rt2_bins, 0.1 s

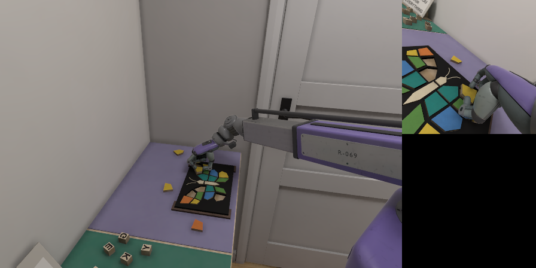R 744 27 20, -5 22 -97, 59 80 15, 5, tips 18 29 104, 18 66 105, 7 32 70, -8 29 64, -17 31 56. Base. Camera 93 599 650, 66 -59 -47, -65 -76 2

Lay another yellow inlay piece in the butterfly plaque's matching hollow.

0 128 127 128 128 128 128 255 128 128 128 128 128 128 128 128 128 128 128 128 128 128 128 128 128 128
